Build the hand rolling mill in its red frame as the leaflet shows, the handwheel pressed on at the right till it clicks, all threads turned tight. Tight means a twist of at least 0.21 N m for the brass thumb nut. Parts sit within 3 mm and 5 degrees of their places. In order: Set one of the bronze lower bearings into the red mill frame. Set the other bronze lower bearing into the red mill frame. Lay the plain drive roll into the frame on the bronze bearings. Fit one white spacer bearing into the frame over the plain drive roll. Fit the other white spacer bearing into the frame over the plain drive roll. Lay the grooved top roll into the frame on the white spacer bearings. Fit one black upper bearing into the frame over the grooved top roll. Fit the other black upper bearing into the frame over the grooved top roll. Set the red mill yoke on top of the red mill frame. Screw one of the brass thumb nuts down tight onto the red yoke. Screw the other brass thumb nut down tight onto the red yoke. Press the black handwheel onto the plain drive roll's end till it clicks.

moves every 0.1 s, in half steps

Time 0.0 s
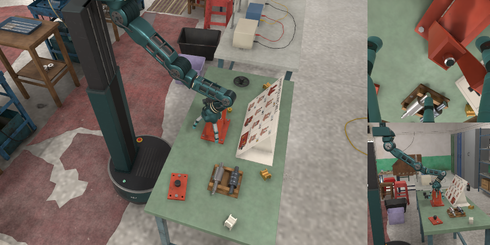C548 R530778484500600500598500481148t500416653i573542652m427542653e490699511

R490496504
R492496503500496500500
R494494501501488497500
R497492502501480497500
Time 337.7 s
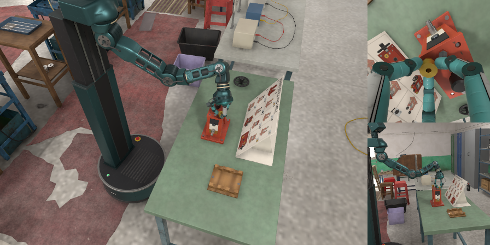C548 R544757492500600501496499600022t500480652i517510651m484509651e478719524

R495498503498606501500t500507497i491495496m509495496
R492498503498578501500t500501500i499499500m501500500
R492498503t500499500i501500500m499501500
R492496503500488500500t500498500i501501500m499501500
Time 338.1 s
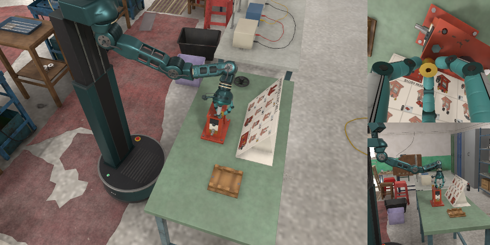C548 R544756492500600500538500592026t500478652i518511652m482510652e485707524

R495496503500444500500t500498500i502501500m498501500
R495498503500408500500t500498500i502501500m498501500
R494500501500388500500t500498500
R494500499500382500500
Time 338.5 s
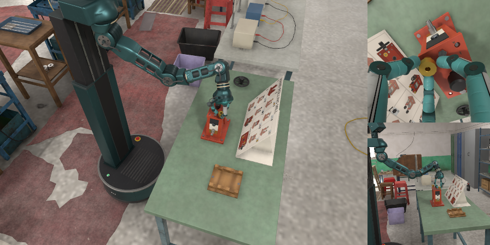C548 R544756493500600500471500596031t500475653i520512652m480511652e478719525

R497502499499394498500t500505500i496498500m504498500
R497502499499422498500t500505500
R496502500500454500500t500505500
R496502500500480500500t500502498i496498498m503498498
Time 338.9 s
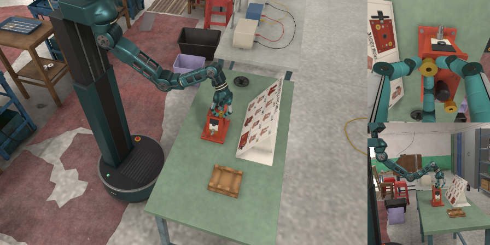C548 R544756492500600500430500571026t500479653i519511653m482510653e472726523

Rt500509496i489493494m511494494
Rt500511494i485491491m515492491
R497500502i486492492m514492492
R497500502502512499500m513492493
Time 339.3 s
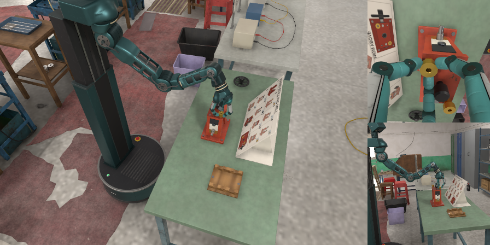C548 R544756492500600500428500569023t500480651i517510652m483510651e471726522

R497500502502534499500i487492493
R497500502500562500500t500510496
R497500502498592501500
R495500503498612501500t500511496i486492493m514492493
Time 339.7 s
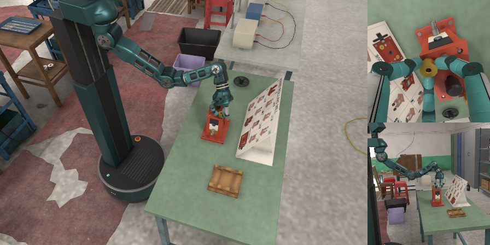C548 R544757492500600500474500597023t500480652i517510651m483510651e475722524

R495500503500618500500t500513494i484491491m516491491
R495498503500604500500t500507497i491495496m509495496
R492498503498578501500t500501500i499499500m501500500
Rt500499500i501500500m499500500
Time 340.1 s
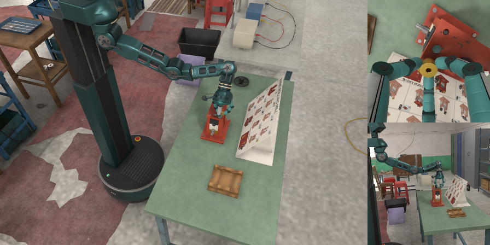C548 R544756492500600500540500592024t500479652i518510652m482510652e484708524

R492498503501488502500t500498500i501501500m499501500
R495498503501442502500t500498499i502501499m499501499
R497498502500408500500m499501500
R495498503501388497500t500499500m499501500
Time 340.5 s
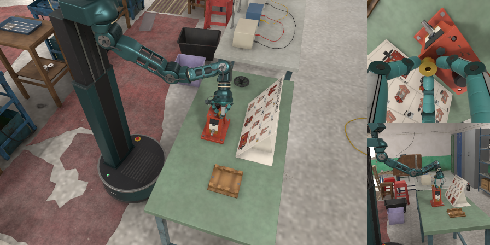C548 R544756493500600500493499600029t500476651i520511651m481511651e480715525

R494500501501382497500
R494502499499396498500t500498501i498499501m502499501
R496502498497422499500
R497502499m503498500
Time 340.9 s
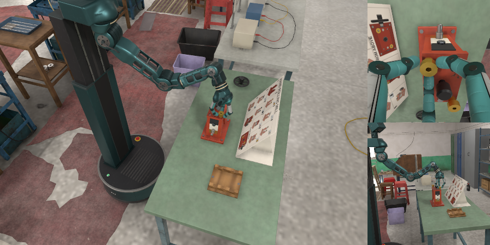C548 R544756492500600500432500573029t500475652i519511652m482511653e472725523

R497502502500514500500m501500500
R497502502502558499500t500505499i495497498m505497498
R497502502502592499500t500511496i488493494m513493493
R497502502500610500500t500516493i481489489m520489488
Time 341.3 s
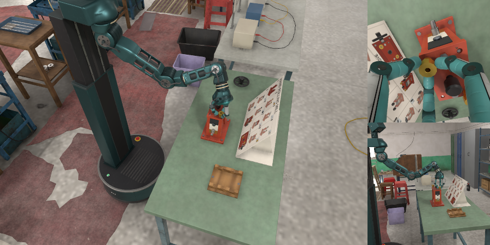C548 R544757493501600501474499596024t500478652i517510652m484509652e475722524

R497500502498618501500t500515493i481489489m520488488
R496498500498606501500t500508497i489494495m511494495
R493496500498578501500t500500501i499500500m501500500
Rt500498501i501501501m498501501
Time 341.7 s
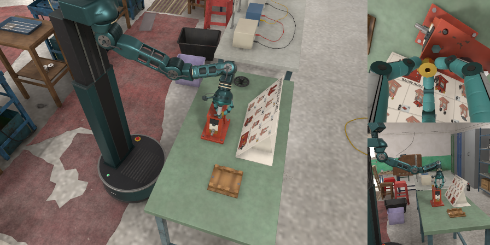C548 R544757493500600500536500593024t500478652i517510652m484509652e484708524

R493496500500488500500t500498500i502501500m498501500
R494496501500442500500t500497500i502501500m498501500
R495498503500408500500
R495500503500388500500t500500499
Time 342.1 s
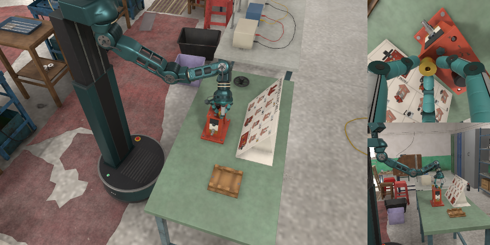C548 R544756493500600501493499600030t500475652i520511652m481511652e480715525

R496500500500382500500t500501500i502501500m497501500
R494502499499396498500t500504500i496498500m503498500
R494504499499424498500t500503501i496498500
Rt500504500
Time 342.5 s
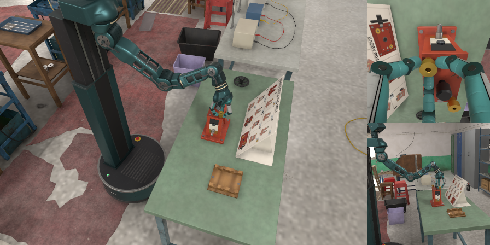C548 R544756492500600500433500574026t500478652i518510653m482510653e472725523

R497502502500512500500t500499500i499500500m501500500
R497502502500556500500t500506497i492496496m508496496
R497502502500592500500t500511495i486492492m514492492
R498500501500612500500t500514494i484491491m516491491
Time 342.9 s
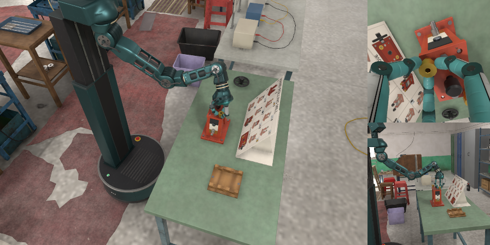C548 R544757493500600501474499597023t500479652i517510652m483510652e475722524

R497498502500618500500t500514494i483490491m517490491
R494498501498606501500t500507497i490494496m510494496
R494498501498578501500t500501500i499500500m501500500
R494496501t500498500i501501500m499501500
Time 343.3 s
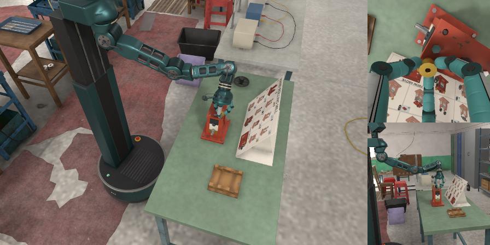C548 R544757492500600500536500593024t500478652i517510652m483510652e484708524

R494496501500488500500t500498500i501501500m498501500
R494496501500444500500t500498499i502501499m498501499
R494498501500408500500t500498500m498501500
R494500501500388500500t500499500
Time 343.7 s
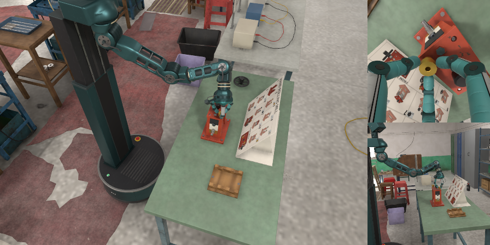C548 R544756493500600501503499600029t500476652i519511652m481511652e480715525

R496502500499382498500i502501500m498501500
R496502500499396498500t500503501i498499501m503498501
R496502500499422498500
R496502500500452500500t500504501
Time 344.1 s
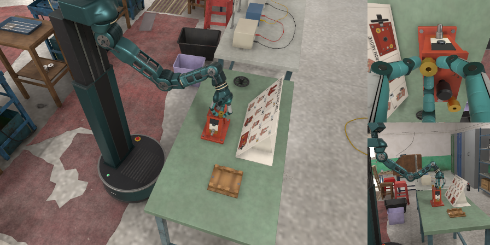C548 R544756493500600500432500573027t500477653i519511653m482510653e472725523

R496502500500480500500t500502499i498499499m503499499
Rt500508496i490494495m510494494
Rt500513494i484491491m517490490
Rt500514493i482490490m518489489
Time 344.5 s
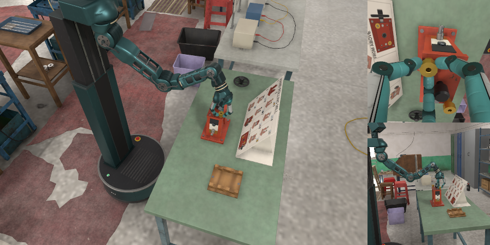C548 R544757492500600500428500570023t500480652i517510651m484509652e471726522

R497500502500510500500t500514493i482490490
R497500502500534500500
R497500502500564500500t500513494
R497500502500592500500
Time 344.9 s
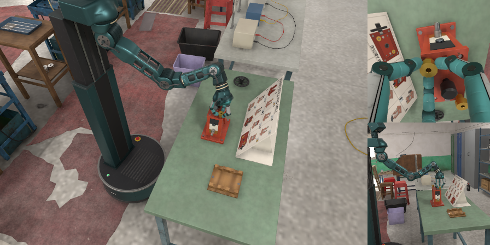C548 R544757492500600500455500589022t500480651i517510651m484509652e474724524

R497500502500610500500t500514494i482490490m519489489
R495500503500618500500t500515493i481489489m520489488
R492498503498606501500t500508496i489494494m511494494
R492498503498578501500t500501500i499499500m501499500
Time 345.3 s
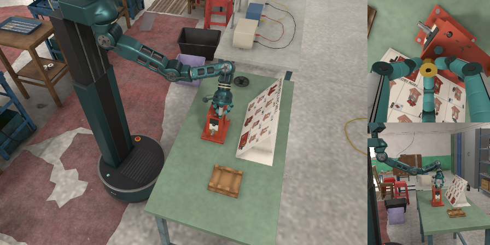C548 R544757492500600500531500595023t500479652i517510651m484510652e483711524

Rt500499500i501500500m499500500
R492496503500486500500t500499500i501501500m499501500
R495496503500442500500t500498500i502501500m499501500
R497498502500408500500m499501500
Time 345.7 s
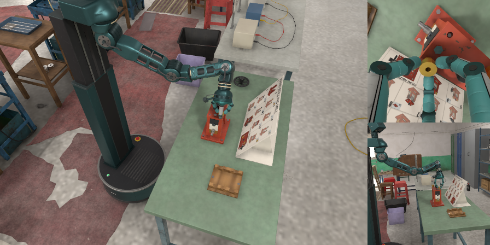C548 R544756493500600500513500599028t500477652i519511652m481511652e482711524

R497500502500390500500t500499499m499501499
R494500501500382500500
R494502499499394498500t500504500i497498500m503498500
R494502499499422498500t500498501i497498501m502499501
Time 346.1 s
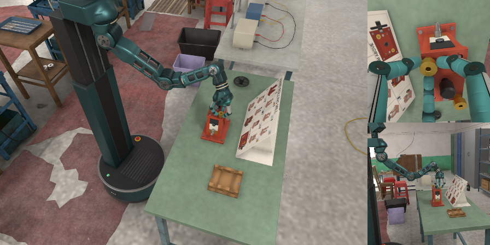C548 R544756492500600500439500579027t500478652i519511652m482511652e473724524

R496502500m502499501
R497502502500514500500t500502500i497499499m502499499
R498502501502558499500t500510496i489494494m511494494
R497502502500592500500t500517493i482490489m518490489
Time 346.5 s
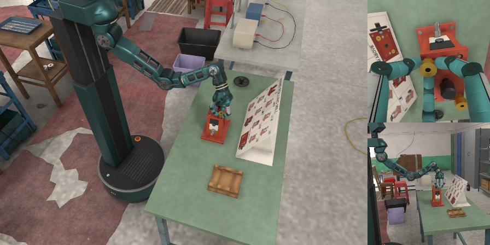C548 R544757492500600501454499589024t500478652i517510652m483510652e473724523

R497500502500610500500t500516493i480489488m520489488
R497498502498618501500
R494498501498606501500t500508497i489494495m511494495
R494498501498578501500t500501500i499499500m501500500
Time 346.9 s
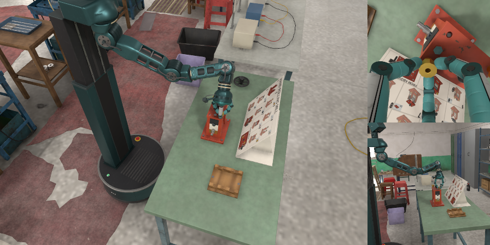C548 R544757493500600500531499595023t500479652i517510652m484509651e482711524

R493496500498538501500t500499500i501500500m499501500
R494496501500488500500t500498500i501501500m498501500
R494498501500442500500t500498499i501501499
R495498503500408500500m499501500
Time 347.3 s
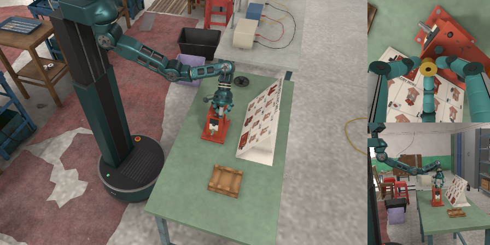C548 R544756492500600500513500599028t500476652i519511652m482511651e482711524

R494498501500390500500
R493500500500382500500
R496502500499394498500t500502501i498499501m502499501
R497504499499422498500
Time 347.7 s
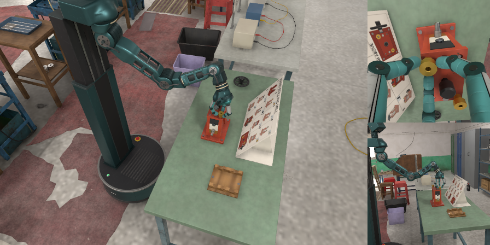C548 R544756493500600500439500579028t500477652i519511652m482511652e473724524

Rt500502501i500500501m503498501
R496502500500514500500t500504501i502501500
R497502502502558499500t500502499i496498498m503498498
R497502502500592500500t500507497i489494495m510494494
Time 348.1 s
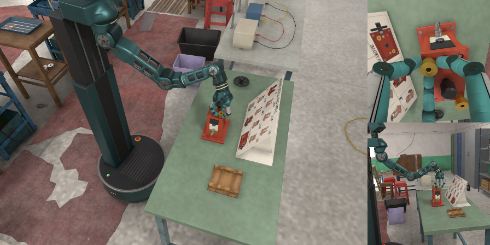C548 R544757492500600501454499589025t500478653i519511652m483510653e474724523

R495502503500612500500t500510495i485491493m514492492
R495500503498618501500t500511495i485491493m515491492
R494498501498606501500t500506497i492495496m508495496
R492496503498578501500t500501500i500500499m501500500
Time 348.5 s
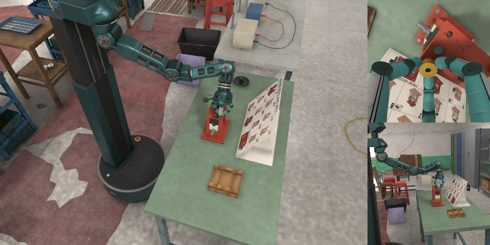C548 R544757492500600500532500595024t500479652i517510652m484509652e483711524

Rt500499500i502501500m499501500
R492496503500486500500t500498500i502501500m498501500
R494496501502442499500t500498500i502501500m498501500
R495498503502408499500t500497500i502501500m498501500
